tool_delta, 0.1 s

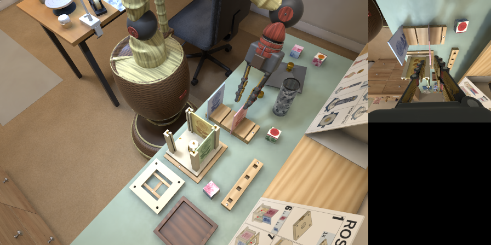R 136 659 472, -31 89 -33, 76 3 -65, 26. Camera 848, -8 86 51, 100 9 0

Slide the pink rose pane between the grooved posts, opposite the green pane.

R509500506500501500500
